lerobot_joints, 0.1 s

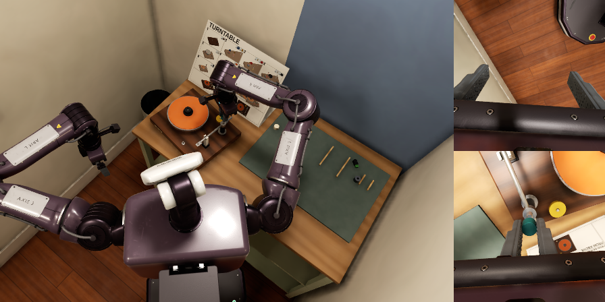R joints 114 25 -120 84 -73 24 35, 553 -151 173, 0 0 -100, 93 37 0, 19. L joints 134 68 -129 125 -84 14 72, 384 302 188, 0 0 -100, -94 -34 0, 110. Torso joints 756. Base. Camera -188 -26 1293, 46 -10 -88, -9 -99 6
{"right_j1.pos": 114.1, "right_j2.pos": 24.6, "right_j3.pos": -120.4, "right_j4.pos": 83.6, "right_j5.pos": -72.5, "right_j6.pos": 23.7, "right_j7.pos": 34.8, "right_grip.pos": 17, "left_j1.pos": 134.2, "left_j2.pos": 68.2, "left_j3.pos": -128.6, "left_j4.pos": 124.9, "left_j5.pos": -83.8, "left_j6.pos": 14.0, "left_j7.pos": 72.3, "left_grip.pos": 100, "t1.pos": 755.6, "forward.pos": 0.0, "left.pos": 0.0, "turn_left.pos": 0.0}

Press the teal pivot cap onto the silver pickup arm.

{"right_j1.pos": 112.5, "right_j2.pos": 25.0, "right_j3.pos": -120.8, "right_j4.pos": 83.7, "right_j5.pos": -71.2, "right_j6.pos": 22.2, "right_j7.pos": 35.0, "right_grip.pos": 9, "left_j1.pos": 134.2, "left_j2.pos": 68.2, "left_j3.pos": -128.6, "left_j4.pos": 124.9, "left_j5.pos": -83.8, "left_j6.pos": 14.0, "left_j7.pos": 72.3, "left_grip.pos": 100, "t1.pos": 755.6, "forward.pos": -0.1, "left.pos": 0.1, "turn_left.pos": 0.0}
